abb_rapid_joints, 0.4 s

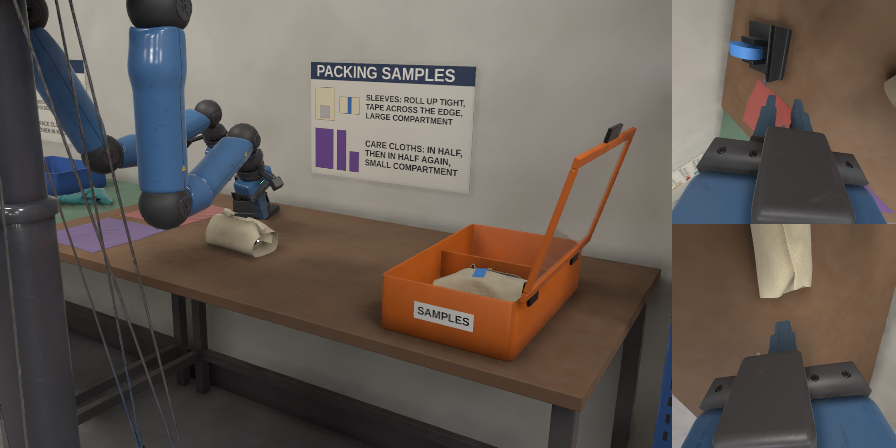R joints -12 -9 121 3 -86 -80, 457 -127 130, 42 14 -90, 90 0 43, 0. L joints -12 20 91 -17 -82 -59, 651 162 169, 51 19 -84, -78 -29 -55, 24. Torso joints 766. Base. Camera -814 -1193 560, 80 53 -27, 55 -83 0
T_ROB_R: MoveAbsJ [-11.6,-9.0,120.9,2.9,-85.7,-79.6], vmax, fine, tool0;
T_ROB_R: g_MoveTo 0.0;
T_ROB_L: MoveAbsJ [-12.0,19.5,90.8,-17.4,-81.8,-59.3], vmax, fine, tool0;
T_ROB_L: g_MoveTo 23.8;
Set_torso [766.0];
Set_base [0.0,0.0,0.0];

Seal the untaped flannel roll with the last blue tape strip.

T_ROB_R: MoveAbsJ [-11.6,-9.2,121.1,2.9,-85.7,-79.6], vmax, fine, tool0;
T_ROB_R: g_MoveTo 0.3;
T_ROB_L: MoveAbsJ [-9.3,26.9,77.4,-16.5,-75.1,-60.0], vmax, fine, tool0;
